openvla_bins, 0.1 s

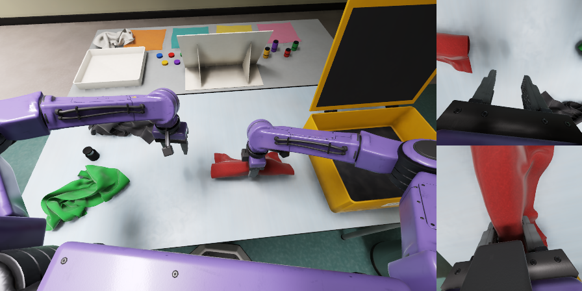R 125 83 729, 0 54 84, -4 -84 54, 48. L -141 12 661, 0 54 84, -100 -5 4, 49. Base. Head 6 57. Camera 705, 0 -54 -84

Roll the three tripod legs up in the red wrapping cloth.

128 123 122 128 128 128 119 128 128 128 128 128 128 133 128 128 128 128 128
